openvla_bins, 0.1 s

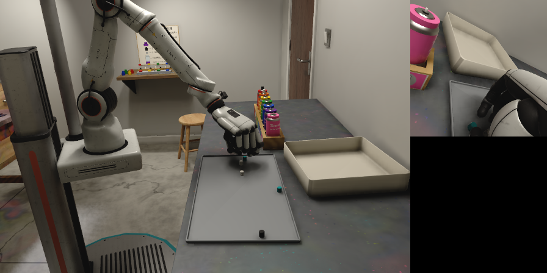R 142 72 1173, 14 94 30, 80 8 -60, 9, tips 24 45 155, 25 89 157, 9 62 105, -14 57 94, -31 56 84. Base. Camera 517, -6 -93 -36

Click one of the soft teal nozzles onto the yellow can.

129 132 130 128 128 128 18 128 128 128 128 128 128 128 128 128 128 128 128 128 128 128 128 128 128
